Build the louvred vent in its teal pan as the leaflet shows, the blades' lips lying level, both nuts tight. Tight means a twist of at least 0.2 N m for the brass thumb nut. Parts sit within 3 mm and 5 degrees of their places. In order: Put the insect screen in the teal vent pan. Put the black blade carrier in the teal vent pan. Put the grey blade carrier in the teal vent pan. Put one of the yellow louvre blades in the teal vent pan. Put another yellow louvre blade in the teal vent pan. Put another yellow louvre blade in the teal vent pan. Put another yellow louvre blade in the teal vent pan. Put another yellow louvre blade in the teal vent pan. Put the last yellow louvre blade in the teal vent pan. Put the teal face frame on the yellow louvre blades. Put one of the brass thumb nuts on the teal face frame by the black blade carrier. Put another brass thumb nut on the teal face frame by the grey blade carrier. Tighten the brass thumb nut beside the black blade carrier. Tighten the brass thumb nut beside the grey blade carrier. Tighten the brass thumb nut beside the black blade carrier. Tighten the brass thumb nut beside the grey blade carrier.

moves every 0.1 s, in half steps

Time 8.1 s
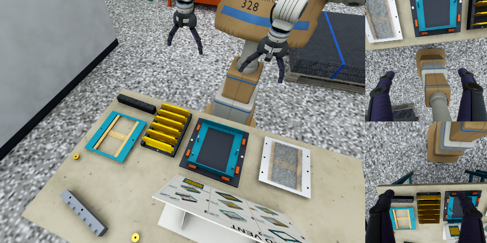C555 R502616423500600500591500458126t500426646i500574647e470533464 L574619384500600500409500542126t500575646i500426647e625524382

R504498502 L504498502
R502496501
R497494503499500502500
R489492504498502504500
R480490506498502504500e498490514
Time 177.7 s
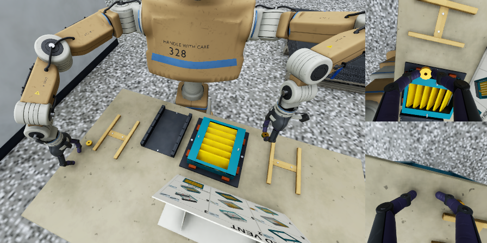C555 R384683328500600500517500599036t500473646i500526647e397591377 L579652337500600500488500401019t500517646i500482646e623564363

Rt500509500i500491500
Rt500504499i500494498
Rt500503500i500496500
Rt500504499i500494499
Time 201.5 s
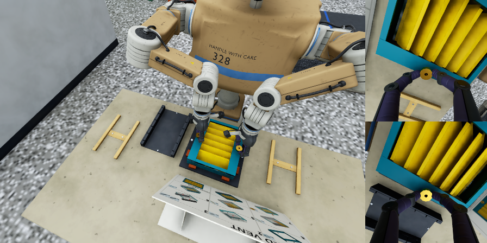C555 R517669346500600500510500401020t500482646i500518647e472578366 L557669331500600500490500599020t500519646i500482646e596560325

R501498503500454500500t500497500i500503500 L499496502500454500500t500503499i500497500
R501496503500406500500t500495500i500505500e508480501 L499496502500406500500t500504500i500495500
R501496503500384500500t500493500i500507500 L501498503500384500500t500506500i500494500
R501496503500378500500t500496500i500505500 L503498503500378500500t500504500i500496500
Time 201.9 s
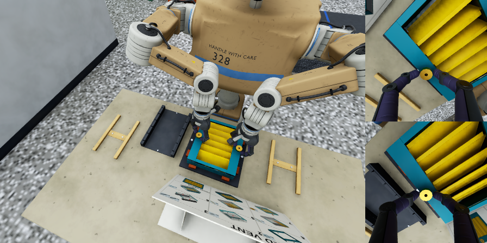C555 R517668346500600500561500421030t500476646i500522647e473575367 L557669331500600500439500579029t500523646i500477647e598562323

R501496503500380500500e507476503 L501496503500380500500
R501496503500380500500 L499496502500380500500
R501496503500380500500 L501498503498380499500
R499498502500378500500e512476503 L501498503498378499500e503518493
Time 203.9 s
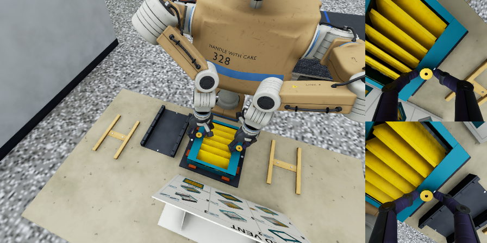C555 R517669346500600500409500459027t500478646i500522647e483560370 L557669330500600500591500541027t500522646i500478646e602575317

R498498504500430500500t500505500i500494500 L501498503500430500500t500495500i500505500
R501498503500474500500t500503499i500495498 L501498503t500499500i500501500
Rt500507497i500488495 Lt500495498i500508497
Rt500512495i500482492 L499498502499500502500t500490496i500515494
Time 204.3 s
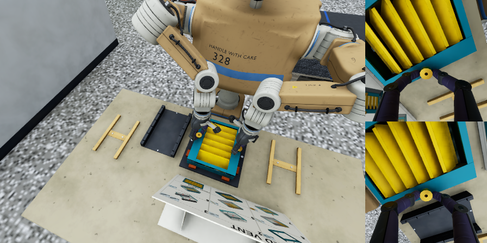C555 R517669346500600500426500433022t500481646i500519646e483560369 L557669331500600500574500567023t500520646i500481647e603576317

Rt500512495i500481492 Lt500487495i500518493
Rt500512496 L500496504500500500500
Lt500487495
Li500517493
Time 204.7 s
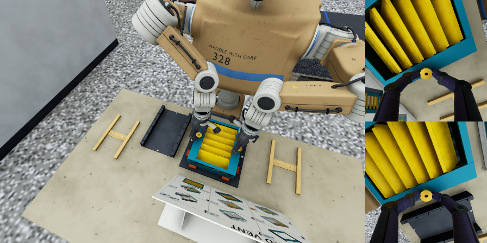C555 R517669346500600500426500433020t500482645i500518646e483560369 L557669331500600500574500567020t500519646i500482646e603576317

hold
hold
R499496502500548500500 L499496502500550500500e499488502
R499496502500598500500 L499496502500600500500
R499498502500622500500 L498496504500620500500
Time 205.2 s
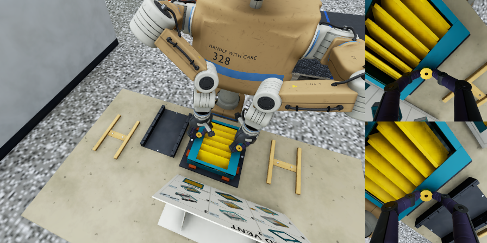C555 R517669346500600500404500473020t500482646i500518646e481562369 L557669330500600500596500526020t500519645i500482646e602574317

R501496503500622500500 L500496504500620500500e495482506
R501496503499620502500 L501496503500622500500
R501496503499620502500 L501496503500620500500e491478509
R501496503500624500500 L501496503500622500500
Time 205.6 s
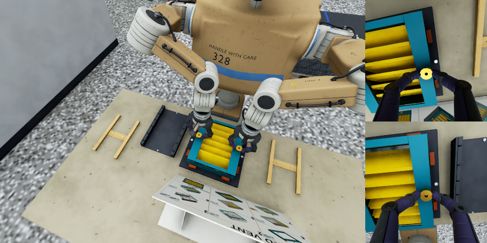C555 R517669346500600500419500558020t500482646i500518646e478567368 L557669331500600500581500442020t500519645i500482646e601570319

R501498503500622500500 L501496503498622499500
R501496503500620500500 L501496503498622499500
R501496503500622500500 L501496503500622500500e493480510
R501496503500620500500e495518498 L502496501500620500500
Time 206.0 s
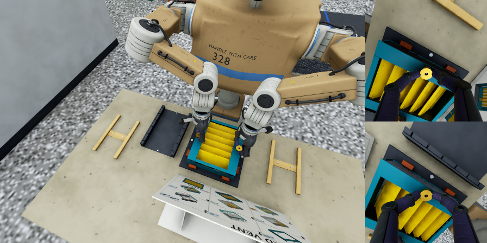C555 R517669346500600500495500600020t500482646i500518646e474573367 L557669331500600500505500400020t500519645i500482646e600566321

R501496503500622500500 L502496501500622500500
R501496503500620500500 L502496501500620500500
R501496503500622500500e500506500 L500496500500622500500e491482511
R501496503500620500500 L500496500499620502500
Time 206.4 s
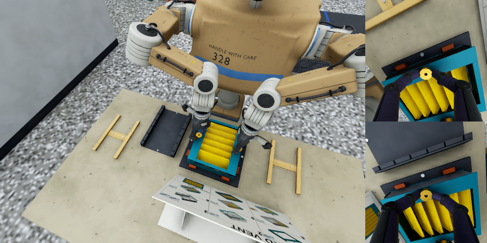C555 R517669346500600499574500567020t500482646i500518646e473576367 L557669331500600500426500433020t500518645i500482646e598562323

R501496503500622500500e500498500 L501496503499622502500
R499498502501624498500e502496501 L499496502500622500500e497496503
R499496502500622500500 L499496502498622499500
R501496503500620500500e500500500 L499496502499620502500e501504498
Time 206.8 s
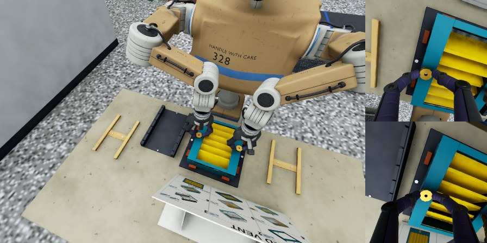C555 R517669346500600500599500483020t500481646i500518646e473576367 L557669331500600500401500517020t500518645i500482646e596560325

R499496502500622500500 L501496503499624502500
R499496502501618498500e500496500 L501496503500620500500e503504497
R499498502501622498500 L499496502500622500500
R501496503500622500500e496510498 L499496502500620500500e501502498
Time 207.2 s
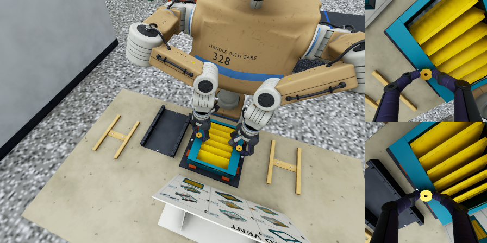C555 R517669346500600500549500413020t500481646i500518646e473576367 L557669331500600500451500587019t500518645i500482646e597560325

R501496503500612500500t500509496i500487495 L500496500500610500500t500491497i500514495e502504496
R501498503500572500500t500503499i500495499 L500496500500572500500t500497499i500505499
R499496502500516500500t500499500i500501500 L501496503500516500500t500501500i500499500
R501496503498454499500t500497500i500503500 L501498503500456500500t500502499i500496500
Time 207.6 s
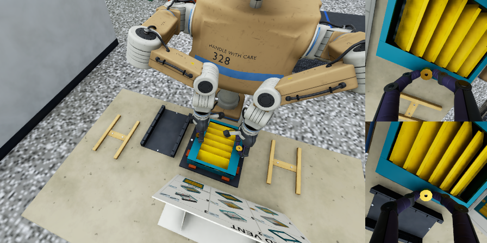C555 R517669346500600500515500401023t500480646i500519646e473578366 L557669331500600500485500599022t500520646i500481646e597560324

R501496503498406499500t500495500i500505500 L501498503500406500500t500503500i500495500
R501496503499384502500t500495500i500506500e508478501 L501496503500384500500
R501496503499380502500i500504500 L501496503500380500500t500502500
R499496502500382500500 L502498501500380500500t500502500i500498500
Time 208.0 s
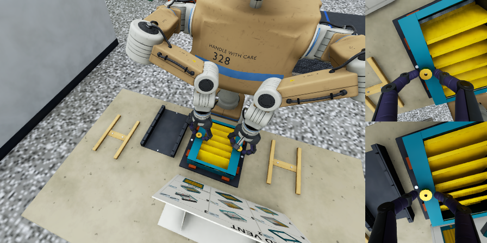C555 R517668346500600499584500445033t500475646i500524646e474574367 L557669331500600500417499555029t500523646i500477646e599564322

R501498503500380500500e512476503 L501498503500380500500t500502500
R501498503500378500500 L501496503498378499500t500502500
R500496504500378500500 L501496503498378499500i500499501e502516495
R498496504500380500500 L501498503500380500500
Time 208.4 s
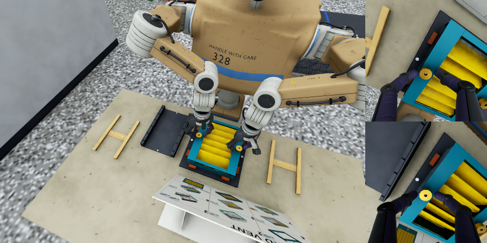C555 R517668346500600500595500531033t500475646i500524646e476569368 L557668331500600500405499469033t500525646i500476646e601568320

R499498502499378502500 L501498503500378500500
R502498501499380502500e519478502 L499498502500380500500
R501496503500378500500 L499498502500380500500
R499496502500378500500 L501498503500378500500e502518495
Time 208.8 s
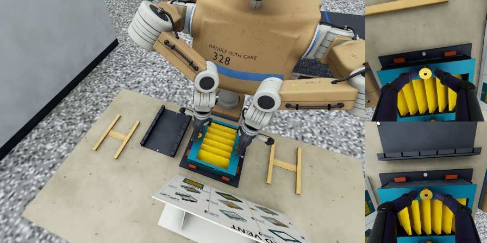C555 R517668346500600500535500594033t500475646i500524646e479564368 L557669330500600500465500406033t500525645i500475647e602573318

R498498504500380500500 L501498503500380500500
R499498502500380500500e522478505 L501496503500380500500
R501498503500378500500e514486504 L500498504500378500500e501504498
R501496503500378500500 L501498503500378500500e497494503
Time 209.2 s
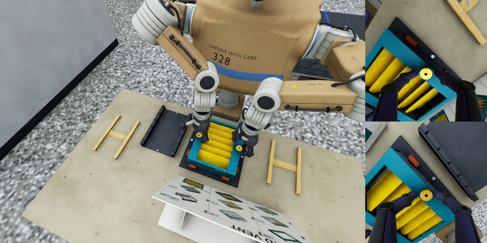C555 R517669346500600500449500586033t500475646i500524646e483561369 L557669331500600500551500414033t500525645i500475647e603575317

R501496503498382499500e498502499 L499496502500380500500
R499498502498380499500 L499498502500380500500e501502498
R498500504500380500500e495508498 L501500503500380500500e500502500
R499498502500378500500 L501498503500378500500
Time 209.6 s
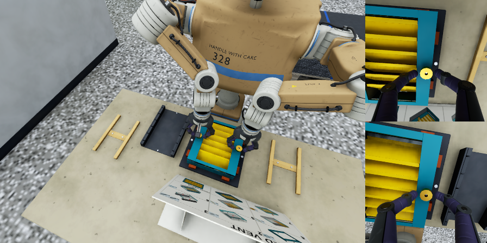C555 R517669346500600500401500514033t500475646i500524646e483560369 L557669331500600500599500485033t500525645i500475647e602575317

R501498503500378500500t500505500i500496500e496506498 L501498503500378500500t500496501i500506500e503500499
R501498503499378502500e499504497 L499498502499378502500e500496500
R498500504500388500500t500505500i500496500e497508497 L499498502499388502500t500496500i500506499
R499498502500428500500t500505500i500496500 L501498503500428500500t500494500i500505500
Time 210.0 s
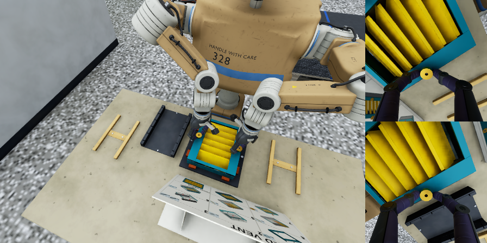C555 R517669346500600500422500437025t500479646i500521646e483561369 L557669330500600500578500563023t500521646i500481647e603576317

Ri500496500 Lt500497499i500505499
Rt500499500i500496500 L501498503500496500500t500493498i500510497
Rt500505498i500494498 Lt500489495i500517493
R499498502500508500500t500510496i500487495 L499498502500508500500t500487495i500519492
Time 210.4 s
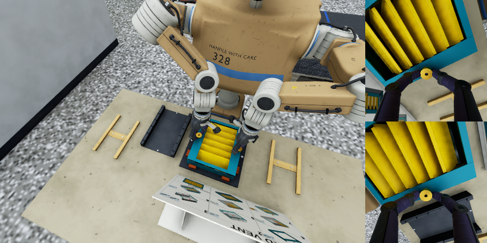C555 R517669346500600500425500433022t500480646i500519646e483560369 L557669330500600500575500567019t500519646i500483646e603576317

R501498503500550500500t500515494i500482492 L499496502500550500500t500487495i500519492
R501498503498594499500i500483493 L501496503500596500500
R501496503498616499500i500482493 L500496504500616500500e495480506
R499496502500620500500 L501496503500618500500
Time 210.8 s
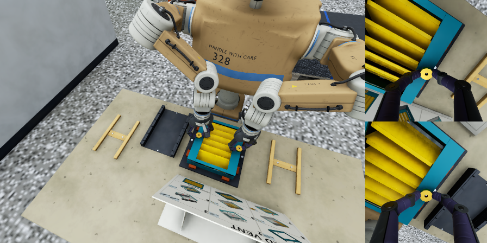C555 R517669346500600500400500496020t500482645i500518646e480564369 L557669331500600500600500505018t500519646i500483646e602574318

R501496503500622500500 L501496503500622500500
R501496503500620500500 L501496503500620500500e492482507
R501496503500622500500 L501496503500622500500
R501496503500622500500 L501496503498622499500
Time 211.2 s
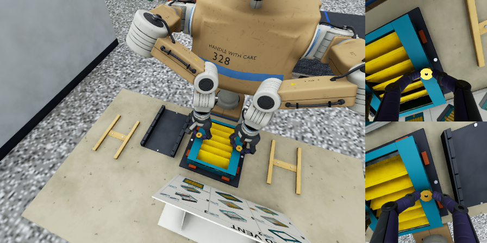C555 R517669346500600500434500575020t500482645i500518646e476569368 L557669331500600500567500425018t500518646i500483646e601570319

R501496503500620500500 L501496503500622500500e491480509
R501496503500622500500 L502496501500622500500
R501496503500620500500 L500496500499620502500
R501496503500622500500 L500496500499622502500e490480513
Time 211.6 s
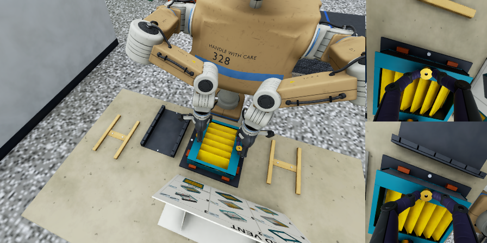C555 R517669346500600500516500599020t500482645i500518646e474574367 L557669331500600500484500401018t500518646i500483646e600566321

R501496503500624500500e492518499 L500496500498624499500
R501496503500622500500e500500500 L500496500498622499500
R501496503500620500500 L500496500500618500500
R502496501500622500500e500498500 L500496500499622502500
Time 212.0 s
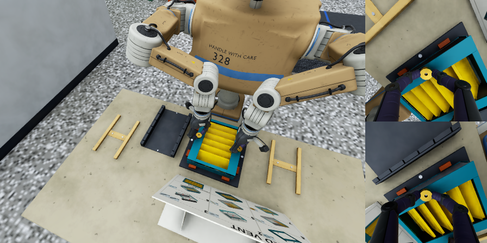C555 R517669346500600500588500548019t500482645i500518646e473576367 L557669331500600500412500452018t500518645i500483646e597562324

R502498501500622500500e502496501 L499496502499622502500e497496503
R501496503500620500500e500500500 L499496502500620500500
R501496503500620500500e500500500 L500496500500620500500e501502498
R499496502500620500500 L499496502499620502500
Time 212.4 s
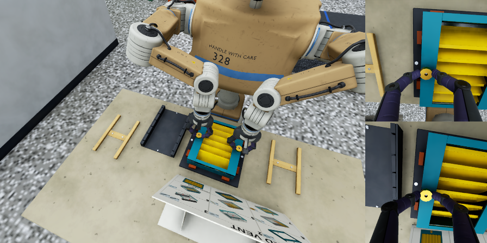C555 R517669346500600500592500462019t500482645i500518646e473576367 L557669331500600500408500538018t500518645i500483646e596560325

R499496502500622500500e500498500 L499496502499622502500e500500500
R501498503500620500500 L499496502500620500500e502506496
R501496503500620500500 L499496502500620500500
R499496502498612499500t500509497i500487495e494516499 L499496502500612500500t500491497i500515494
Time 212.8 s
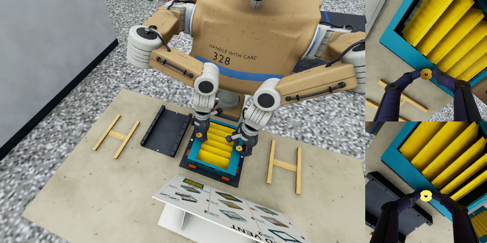C555 R517669346500600500529500404019t500482645i500518646e473578366 L557669331500600500471500596018t500518646i500483646e596560325

R499496502498568499500t500503499i500495499 L499496502500568500500t500497499i500505498
R501496503500518500500t500499500i500501500 L499496502500518500500t500501500i500499500
R501498503500454500500t500497500i500503500 L499496502500456500500t500503500i500497500
R501498503500406500500t500496500i500505500 L499496502499408502500t500504500i500495500
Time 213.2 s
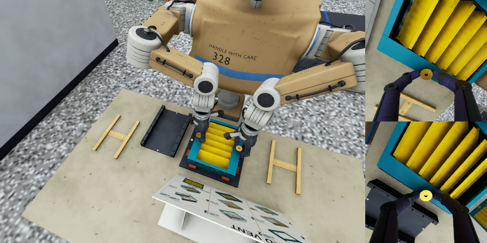C555 R517669346500600500532500405025t500479646i500520646e473578366 L557669330500600500468500595024t500521646i500481646e596560325

R501496503500384500500e505476502 L501498503500384500500t500506500i500493500
R501496503500380500500t500498500 L503498503500378500500i500495500
R499496502500378500500t500498500i500502500 L501496503500378500500t500502500
R499496502500378500500 L501496503500378500500
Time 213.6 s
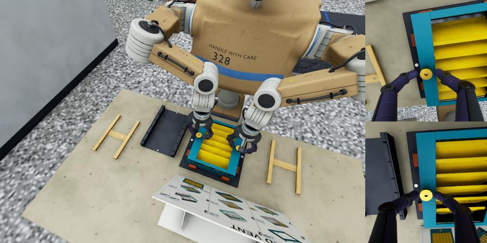C555 R517669346500600500594500465031t500476646i500524646e474574367 L557669330500600500406500535034t500526646i500475647e599564322

R501496503500380500500e512476503 L501498503500380500500e506516492
R501498503500380500500t500499500i500501500 L501498503500380500500
R501496503500378500500 L499496502500378500500
R499496502500380500500e514476504 L499498502500378500500
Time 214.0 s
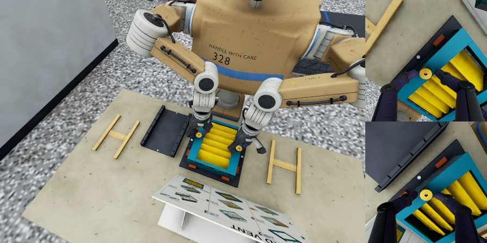C555 R517669346500600500586500551033t500475646i500525646e476569368 L557669330499600500414500449034t500526646i500475647e601568320

R501498503500380500500 L501498503500380500500
R501498503498378499500 L501498503500378500500
R501496503498380499500 L501496503501380498500e502516495
R498496504500380500500 L500498504501380498500
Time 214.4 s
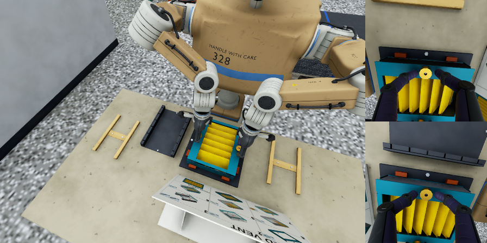C555 R517669346500600500514500599034t500475646i500525646e479564368 L557668330500600500486500401034t500526646i500475647e602572318

R498498504499378502500e522478505 L500498504500380500500
R499498502498378499500 L499498502500378500500
R501496503500382500500e506494501 L501498503500380500500
R501498503500380500500e499504497 L501498503500380500500e497500501
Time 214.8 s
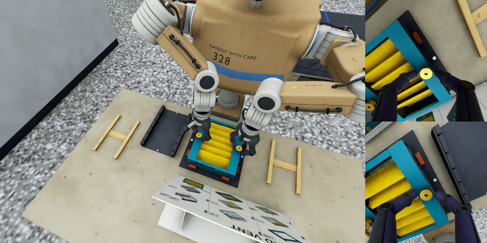C555 R517669346500600500432500573034t500475646i500525646e483560369 L557669331499600500569501427034t500526646i500475647e603576317

R501500503500380500500e499504497 L499498502500382500500e497494503
R499498502498378499500e498504499 L499498502500378500500
R499496502498380499500 L501498503500378500500e500500500
R501498503500378500500t500505500i500496500e498504499 L501498503500378500500t500495500i500505500
